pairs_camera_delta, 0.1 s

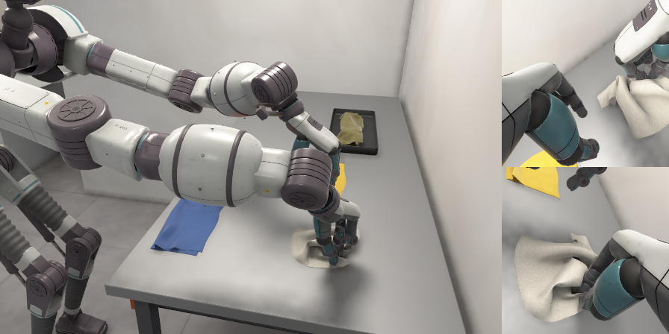R 179 187 873, 5 92 38, 75 -29 59, 0, tips 18 50 151, 27 65 153, 9 56 79. L 154 35 992, -1 90 44, -95 -15 29, 24, tips 21 -27 153, 22 -89 155, 8 -54 93. Base. Camera 1435, 0 -90 -44

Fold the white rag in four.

R: position x=-1 y=-5 z=-5 rotation rx=+0.1 ry=+0.7 rz=+0.9 thumb thumb_x=+5 thumb_y=+19 thumb_z=-7 index index_x=+1 index_y=-17 index_z=-8 middle middle_x=+0 middle_y=+0 middle_z=+1 | L: position x=+0 y=+1 z=+0 grip=+1 thumb thumb_x=+0 thumb_y=+1 thumb_z=+0 index index_x=+0 index_y=+0 index_z=+0 middle middle_x=+0 middle_y=+0 middle_z=-1 | base forward=+0 left=+0 turn_left=+0.0
